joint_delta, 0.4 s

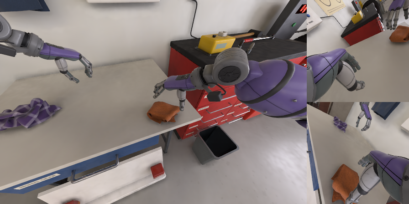R joints 96 51 -58 122 77 -62 5, 477 -59 205, 9 13 -99, 49 86 16, 96, tips 15 -12 123, 21 104 125, 4 106 125, -13 107 121. L joints 99 65 -45 94 96 -75 -20, 558 291 269, 7 -6 -100, -70 71 -9, 35, tips 15 -21 124, 21 -72 125, 4 -72 125, -13 -73 121. Torso joints 343. Base. Head 0 46. Camera 191 0 499, 70 0 -72, 0 -100 0

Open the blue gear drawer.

R561446467443542422473500t500500500i500502499m500499500r500500500 L500500500500501500500499t500500500i500500500m500500500r500500500 B500500500 E500500
